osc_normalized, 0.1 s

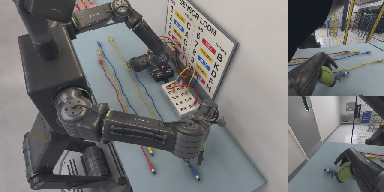R 389 -417 52, -8 -66 -74, -100 3 8, 12, tips 15 28 124, 15 66 126, 7 43 74, -10 41 66, -21 39 60. L 386 208 50, -8 66 -74, 100 2 -9, 12, tips 15 -28 124, 15 -66 126, 6 -44 74, -10 -40 66, -22 -40 59. Base. Camera 76 -614 896, 26 55 -79, 91 -42 0

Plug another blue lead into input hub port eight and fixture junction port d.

[0.003, -0.005, -0.019, -0.006, -0.001, 0.008, 0.77, 0.000, 0.000, 0.000, 0.000, 0.000, 0.000, 0.000, 0.000, 0.000, 0.000, 0.000, 0.000, 0.000, 0.000, 0.000, 0.000, 0.002, -0.018, 0.007, 0.004, -0.004, 0.76, 0.000, 0.000, 0.000, 0.000, 0.000, 0.000, 0.000, 0.000, 0.000, 0.000, 0.000, 0.000, 0.000, 0.000, 0.000, 0.000, 0.000, 0.000]
